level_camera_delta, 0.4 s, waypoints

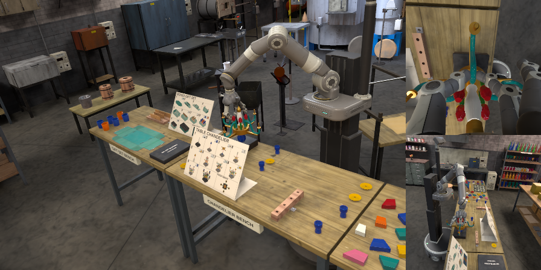R 72 885 1939, 0 100 8, 74 -6 67, 6, tips 0 -16 175, 30 95 176, 0 13 177, -30 94 176. Base. Camera 1958, -6 46 89, 99 14 0

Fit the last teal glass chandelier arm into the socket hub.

R500498500500500500507t500496500i500500500m500504500r500500500
